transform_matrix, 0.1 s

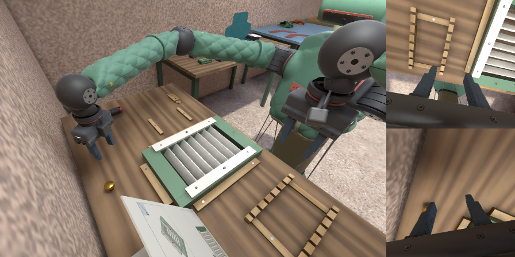R 1019 -149 97, 0 -1 -100, -73 -68 1, 55. L 630 218 238, 0 0 -100, 9 -100 0, 51. Camera 990 320 532, -42 -62 -67, -84 54 3
right matrix: 0.681 -0.732 -0.003 1.019 -0.732 -0.681 -0.006 -0.149 0.002 0.006 -1.000 0.097; gripper: 0.055
left matrix: 0.996 0.090 -0.002 0.630 0.090 -0.996 -0.005 0.218 -0.002 0.005 -1.000 0.238; gripper: 0.051

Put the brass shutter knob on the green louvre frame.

right matrix: 0.888 -0.459 0.000 1.029 -0.459 -0.888 -0.002 -0.097 0.001 0.002 -1.000 0.095
left matrix: 0.996 0.089 -0.002 0.630 0.089 -0.996 -0.004 0.218 -0.002 0.004 -1.000 0.238
